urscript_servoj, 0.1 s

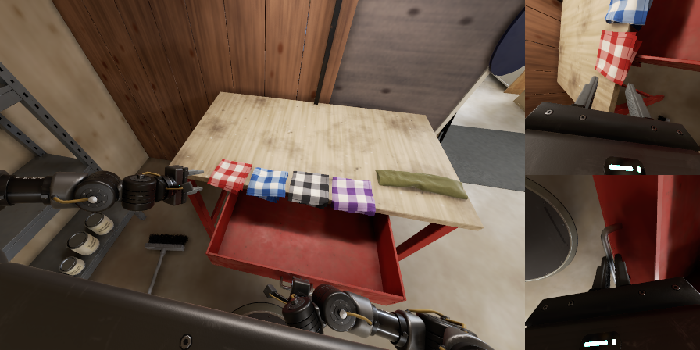R joints 18 20 -82 119 -40 -101 33, 268 -69 727, 46 -1 -89, 89 -3 46, 10. L joints 68 71 -107 129 -1 -40 5, 498 307 920, 73 -29 -62, -64 2 -77, 50. Torso joints 766. Base. Camera 126 15 1457, 63 12 -77, 18 -98 0
servoj([0.3086, 0.3574, -1.4274, 2.0768, -0.6930, -1.7548, 0.5773]) # right
rq_move(232) # right
servoj([1.1915, 1.2402, -1.8683, 2.2484, -0.0126, -0.6971, 0.0910]) # left
rq_move(140) # left
set_torso([0.766])
set_base([0.000, 0.000, 0.0000])

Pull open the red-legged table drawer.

servoj([0.2472, 0.3636, -1.3756, 2.0854, -0.6631, -1.7418, 0.4917]) # right
rq_move(255) # right
servoj([1.1925, 1.2408, -1.8680, 2.2505, -0.0139, -0.6986, 0.0916]) # left
set_base([0.000, 0.000, 0.0003])
